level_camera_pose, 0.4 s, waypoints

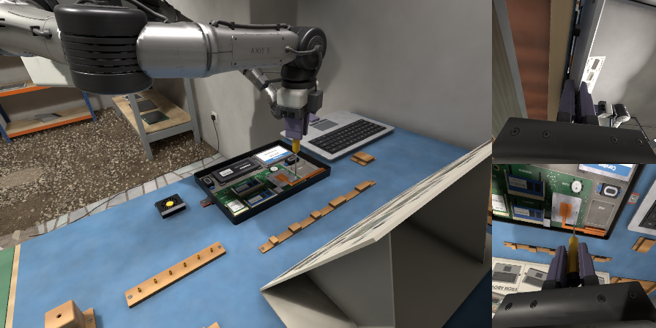R 97 260 533, 0 100 0, 56 0 83, 16. L 219 394 877, 55 0 -83, 0 -100 0, 5. Base. Camera 406, -4 54 84, 100 7 0
R524565383500600500556500583016 L555599469555500417500400500005 B500500500

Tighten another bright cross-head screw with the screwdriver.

R524566383500600500509500600000 L555598469556500417500400500000
